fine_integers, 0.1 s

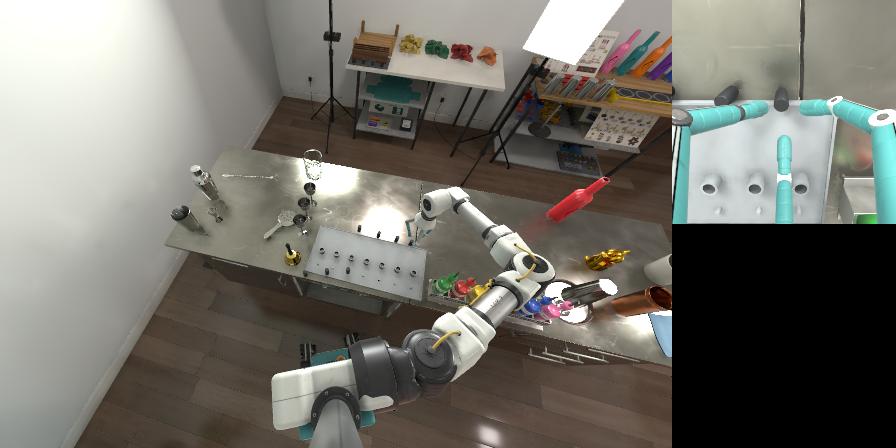R 500 -467 83, -1 0 -100, -82 -57 0, 35, tips 0 -24 199, 21 12 199, -21 12 199. Base. Camera 41 -24 1148, 49 -8 -87, -17 -98 -1
49991,-46669,8292,27852,-14521,-145,3548,0,-2427,19924,2061,1224,19944,-2074,1243,19940,0,0,0

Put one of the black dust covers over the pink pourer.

50496,-46564,7849,27875,-14530,13,3579,0,-2431,19921,2053,1204,19942,-2085,1239,19934,8,-4,2
